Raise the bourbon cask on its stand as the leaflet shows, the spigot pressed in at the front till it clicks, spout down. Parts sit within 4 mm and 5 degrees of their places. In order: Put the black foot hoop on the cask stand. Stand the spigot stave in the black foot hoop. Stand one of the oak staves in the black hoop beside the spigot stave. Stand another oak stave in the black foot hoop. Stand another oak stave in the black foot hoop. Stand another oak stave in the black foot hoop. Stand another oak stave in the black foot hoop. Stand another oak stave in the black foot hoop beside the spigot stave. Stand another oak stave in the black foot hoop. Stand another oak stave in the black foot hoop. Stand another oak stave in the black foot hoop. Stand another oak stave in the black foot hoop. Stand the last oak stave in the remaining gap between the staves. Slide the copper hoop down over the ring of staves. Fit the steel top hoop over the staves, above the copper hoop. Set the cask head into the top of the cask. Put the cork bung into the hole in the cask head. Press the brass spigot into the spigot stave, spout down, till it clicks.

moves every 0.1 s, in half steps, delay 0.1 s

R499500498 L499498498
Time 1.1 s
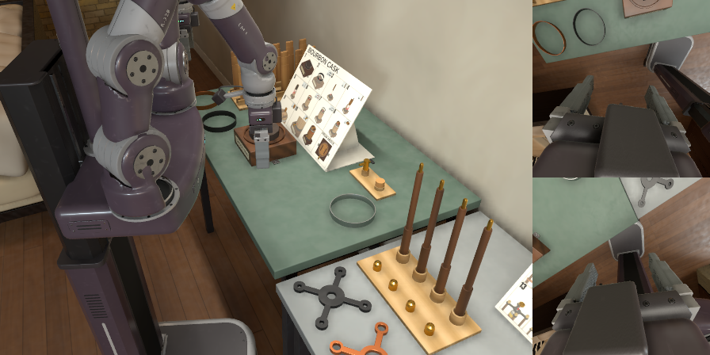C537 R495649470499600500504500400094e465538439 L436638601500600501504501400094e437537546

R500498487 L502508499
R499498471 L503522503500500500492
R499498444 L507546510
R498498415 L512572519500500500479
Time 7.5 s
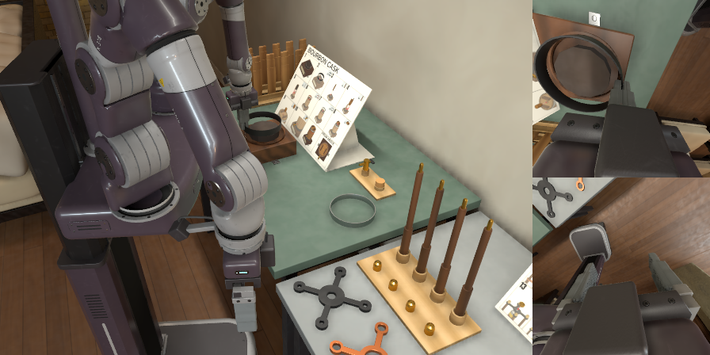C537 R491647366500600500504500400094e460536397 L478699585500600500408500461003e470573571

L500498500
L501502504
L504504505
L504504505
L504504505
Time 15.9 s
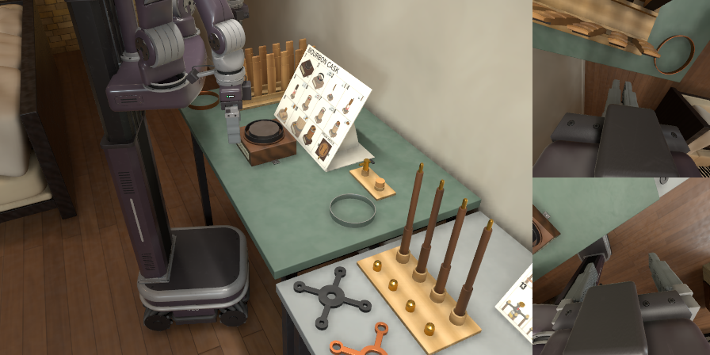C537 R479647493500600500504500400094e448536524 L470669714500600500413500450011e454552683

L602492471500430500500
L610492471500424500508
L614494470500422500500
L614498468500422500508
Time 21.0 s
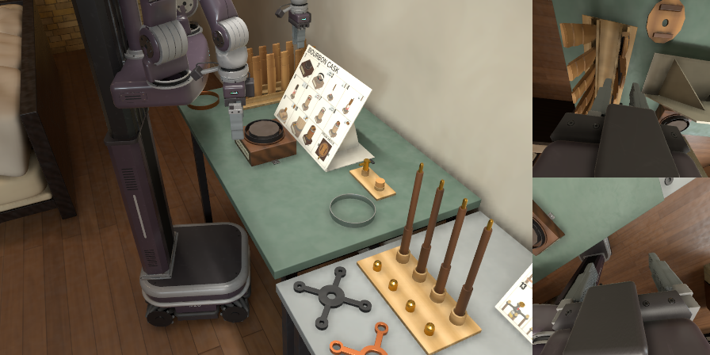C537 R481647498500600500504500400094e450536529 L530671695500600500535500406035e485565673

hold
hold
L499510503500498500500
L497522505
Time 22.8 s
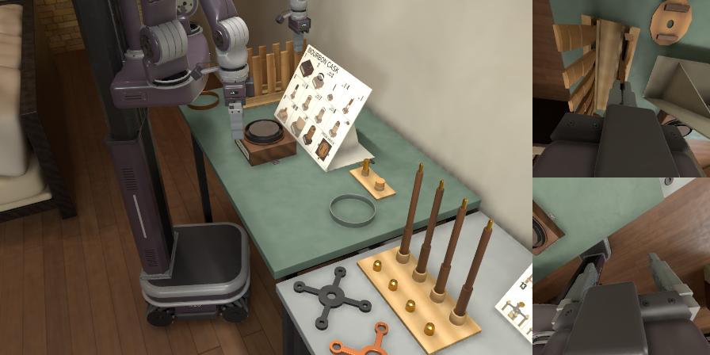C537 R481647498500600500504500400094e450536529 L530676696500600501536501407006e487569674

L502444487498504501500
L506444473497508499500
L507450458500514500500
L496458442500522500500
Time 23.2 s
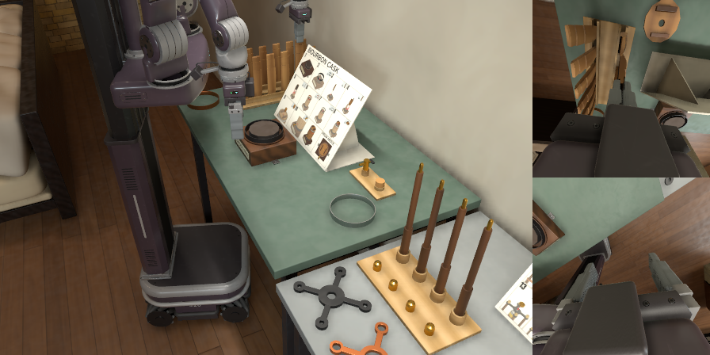C537 R481647498500600500504500400094e450536529 L530666693500600500533500406006e484562671

L478466431500530500500
L442470430498538501500
L410472434498542501500
L389476441498544501500
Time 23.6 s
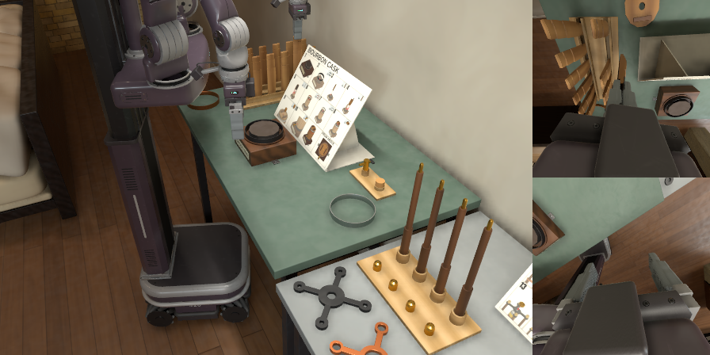C537 R481647498499600500504500400094e450536529 L526658680501600501512501401006e478552662

L384482440499546503500
L393488427499548503500
L407494414499546503500
L427498397499546503500
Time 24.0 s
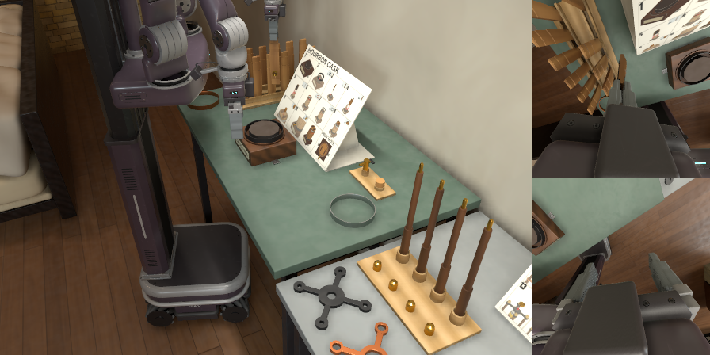C537 R480647498500600500504500400094e450536529 L501654664501600501475501403006e460539651

L444498386499546503500
L456498377499546503500
L464500375496544501500
L470500375496544501500
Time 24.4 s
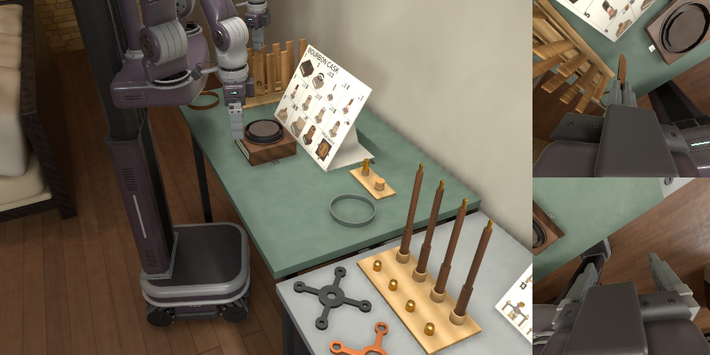C537 R481647498500600500504500400094e450536529 L491654643501600502448502414006e455537642

L477500375496544501500
L479500375496542501500
L480500372496542501500
L479504376496542501500
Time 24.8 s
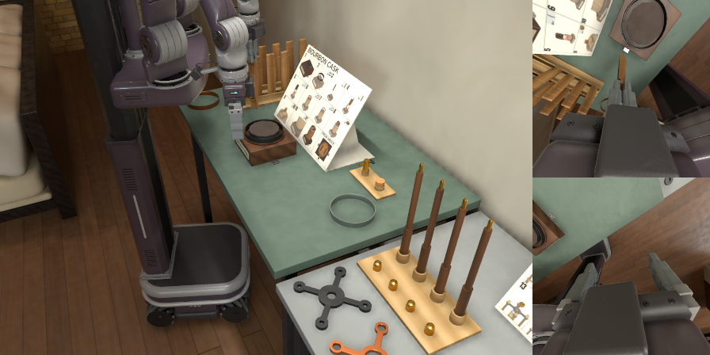C537 R481647498500600500504500400094e450536529 L486654616501600502424502435006e453537631

L483510388496538501500
L488510416496528501500
L492508448496518501500
L495504477
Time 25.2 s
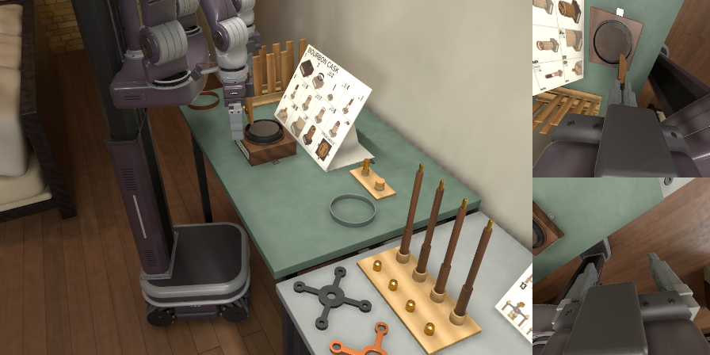C537 R481647498500600500504500400094e450536529 L482656593501600501410501457006e454540618

hold
L498498501500500500500
hold
hold
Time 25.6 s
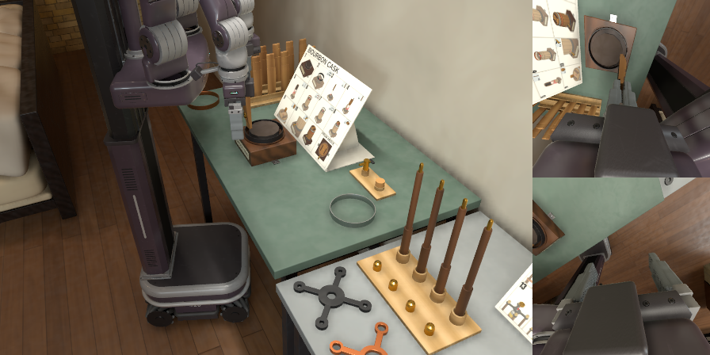C537 R481647498500600500504500400094e450536529 L481656590500600500408500460006e454541617

hold
hold
hold
L500500506
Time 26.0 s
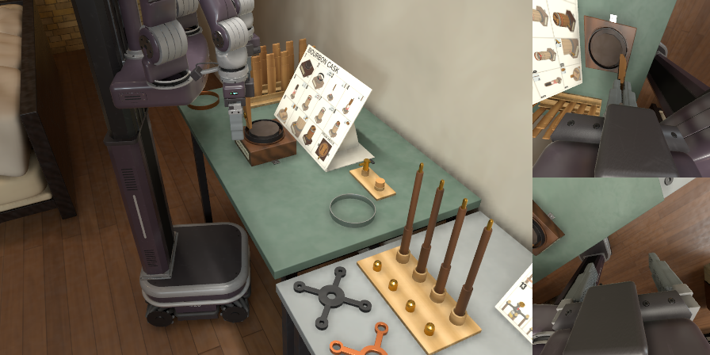C537 R481647498500600501504501400094e450536529 L482656590500600500408500460006e454541616

L502500506
hold
L499498503
hold
hold
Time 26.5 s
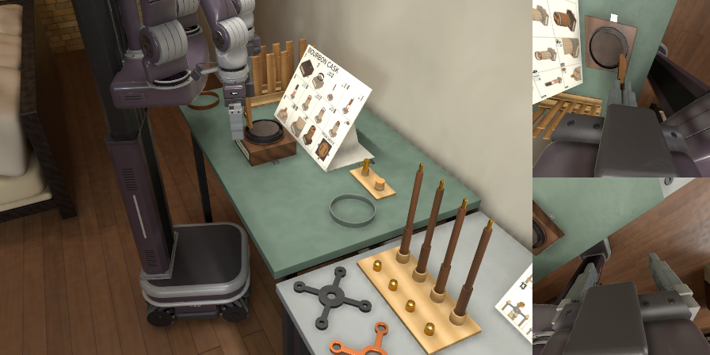C537 R481647498500600501504501400094e450536529 L482657590500600500408500460006e454541617

L498500501
L499502496
L498502494
L498502492
L498504492
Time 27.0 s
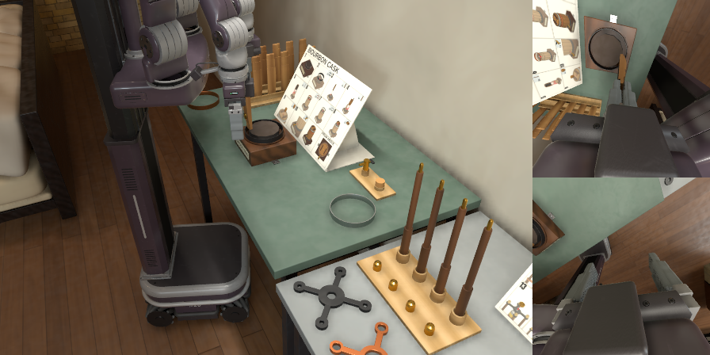C537 R481647498500600500504501400094e450536529 L482657589500600500408500460006e454542616

L498504492
L498504494
L497506497
L498508501498500501500
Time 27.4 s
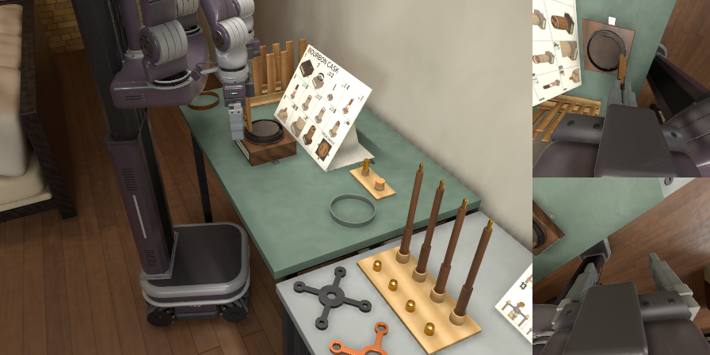C537 R481647498500600501504501400094e450536529 L482658587500600500408500460006e455543614

L499508503
L499508503
L498510501
L498510501
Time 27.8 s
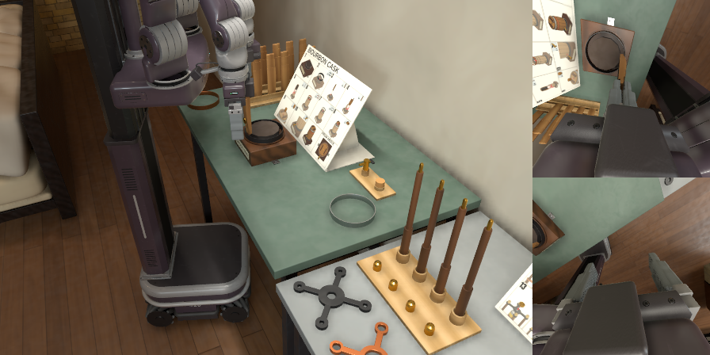C537 R481647498500600500504500400094e450536529 L481661587500600500408499460006e456544613

L499508503
L499508503
L499508503
L499510503
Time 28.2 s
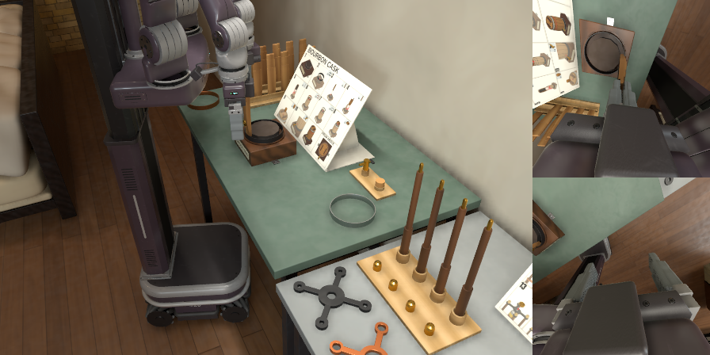C537 R481647498500600501504501400094e450536529 L481663587500600500408500460006e457545612

L499510503
L499508503
L499508503
L499506503
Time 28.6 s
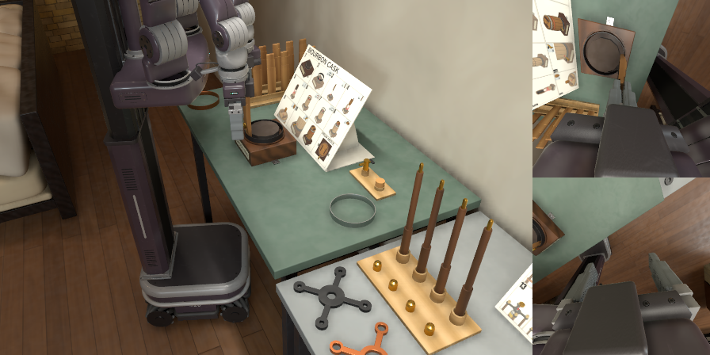C537 R481647498500600501504501400094e450536529 L481665587500600500408500460006e458546611

hold
L499498503
hold
hold
hold
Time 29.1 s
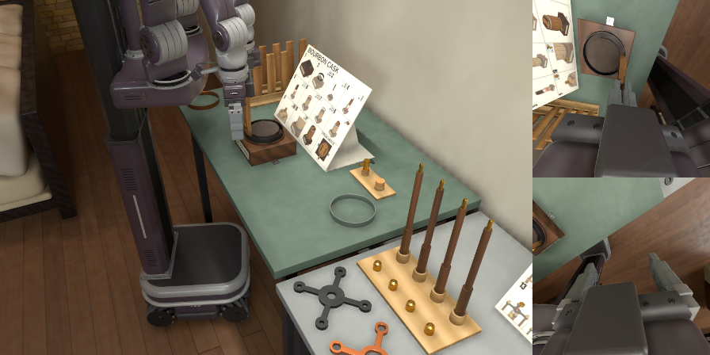C537 R481647498500600500504501400094e450536529 L481666587500600500408500460006e458547611

hold
hold
L499500503500500500510
hold
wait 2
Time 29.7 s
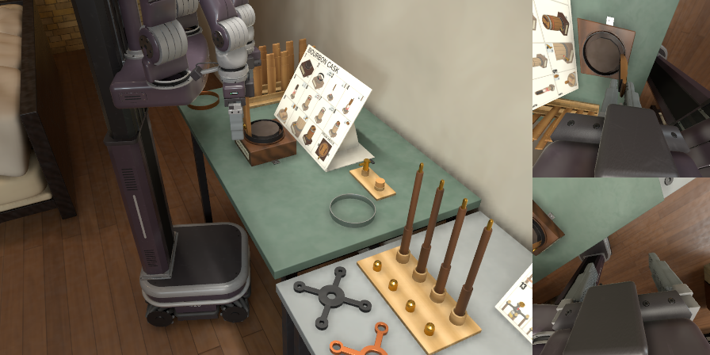C537 R481647498500600500504501400094e450536529 L481666587500600500408500460016e459547611

L498498501
hold
hold
hold
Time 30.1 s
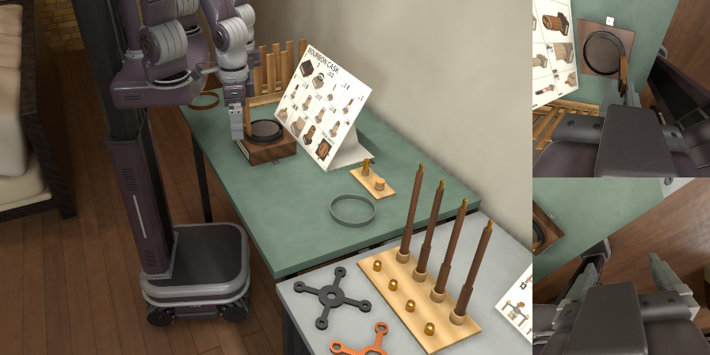C537 R481647498500600500504501400094e450536529 L481666587500600500408500460016e459547610

hold
L499486503500500500508
L499472504
L497470516499494498500
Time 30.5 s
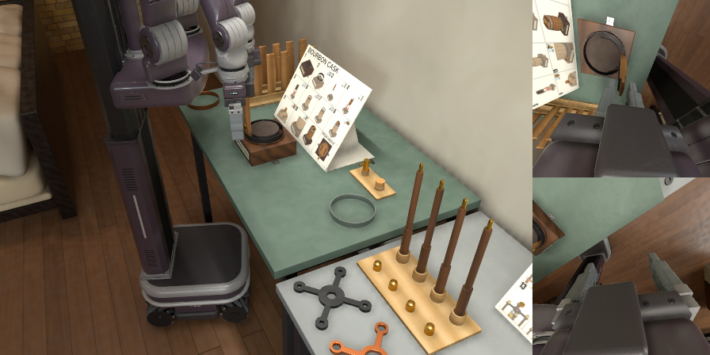C537 R481647498500600501504501400094e450536529 L482663587500600500408500460024e457545612

L494478533500484500500
L494486565500468500500
L492492593500456500500
L495500602500450500500
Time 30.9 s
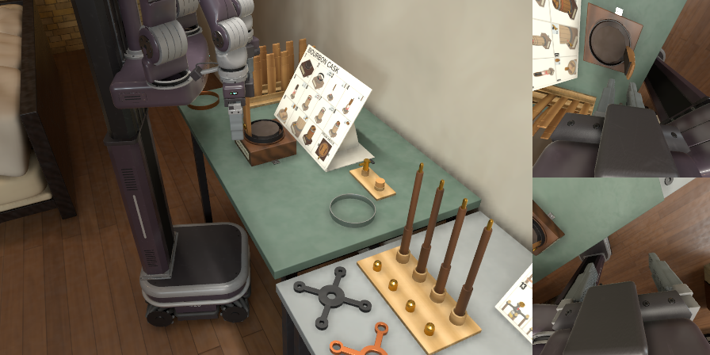C537 R480647498500600501504501400094e450536529 L481660596500600499416500446024e455542617

L501504601502448499500
L515508605503444501500
L527510609502440499500
L527514615502442499500
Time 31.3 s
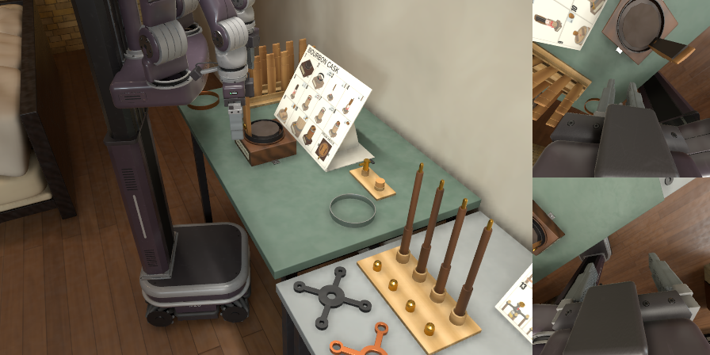C537 R480647498500600501504501400094e450536529 L483661618500600498443499418024e456540629

L518516622504444499503
L504518625504444499500
L492518626504446501500
L478520622503448501500
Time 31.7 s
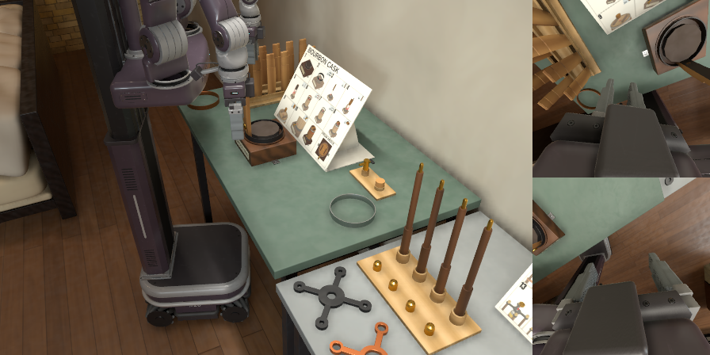C537 R481647498500600501504501400094e450536529 L486664643500600498482498402027e461541642

L466522618504448499500
L456522611504448499500
L451522596504452501500
L459518570503462501500
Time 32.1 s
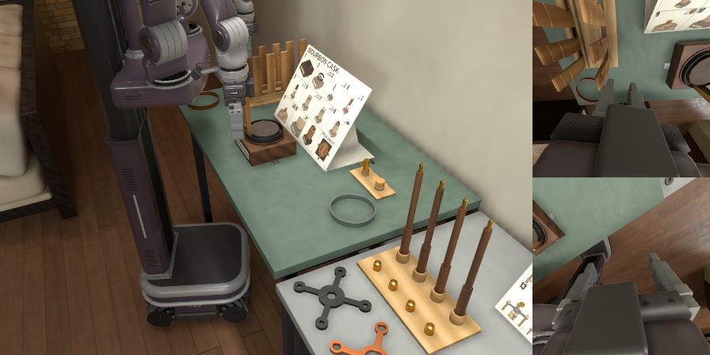C537 R481647498500600501504501400094e450536529 L479669667501600498519498402027e462544658

L472514543503474501500
L484506522504486501500
hold
L498500501
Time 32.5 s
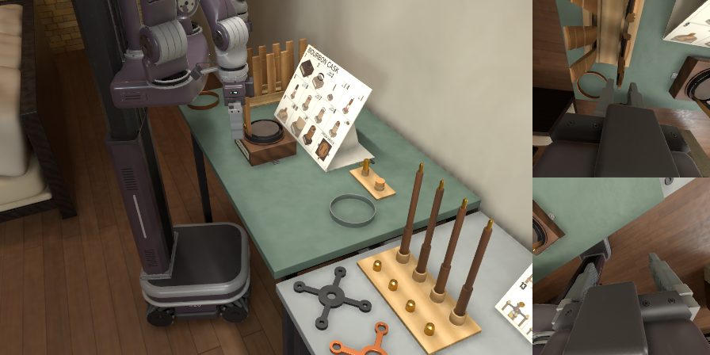C537 R480647498500600500504500400094e450536529 L473671675500600500535500406027e460546666

L500500500500500500500
hold
hold
L498510501
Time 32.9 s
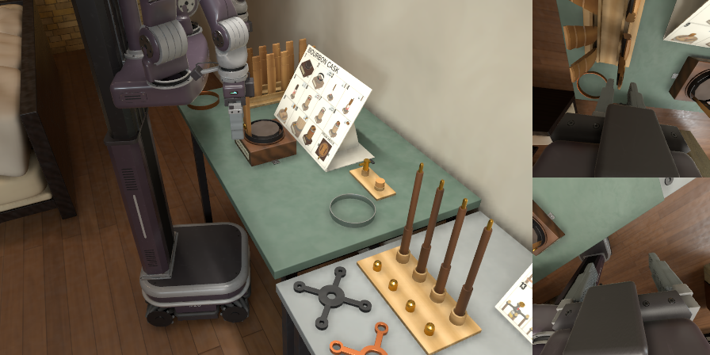C537 R481647498500600500504500400094e450536529 L474672675500600500535500406027e460546666

L496522499
L496528499
L498526501
L498514501
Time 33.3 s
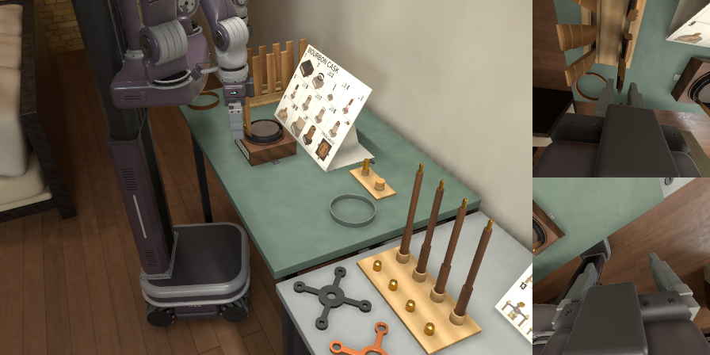C537 R481647498500600500504500400094e450536529 L473676675500600500535500406027e463550668

hold
hold
L497500499500500500473
hold
